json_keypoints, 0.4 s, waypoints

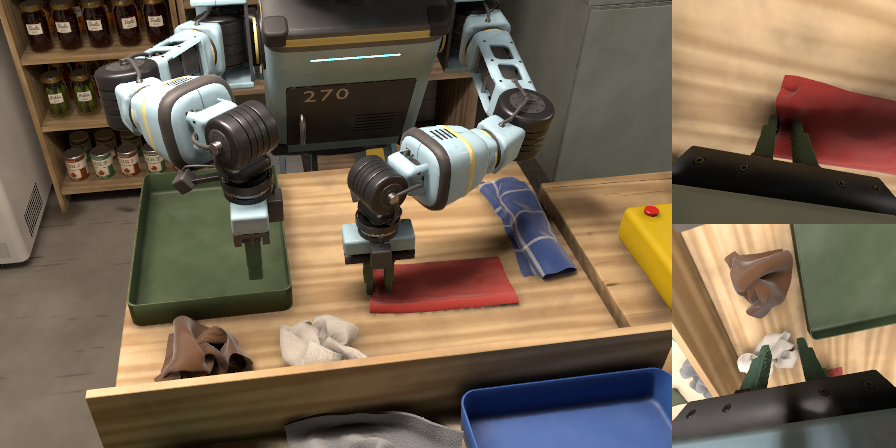R 625 -219 164, 0 -1 -100, -100 0 0, 36. L 546 -21 14, -1 3 -100, 5 100 3, 20. Base. Camera 1396 -199 832, -78 10 -62, 14 99 -1
{"right": {"points": [625.3, -217.9, 284.2, 653.5, -219.2, 164.2, 597.2, -219.1, 164.2]}, "left": {"points": [547.1, -24.8, 133.7, 547.2, -0.7, 14.5, 545.0, -40.6, 13.1]}, "base": [0.0, 0.0, 0.000]}

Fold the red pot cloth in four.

{"right": {"points": [626.2, -218.0, 284.3, 654.4, -219.2, 164.3, 598.2, -219.2, 164.2]}, "left": {"points": [547.2, -23.7, 131.7, 547.0, -2.2, 12.4, 545.2, -37.1, 11.2]}, "base": [-0.1, 0.0, 0.000]}
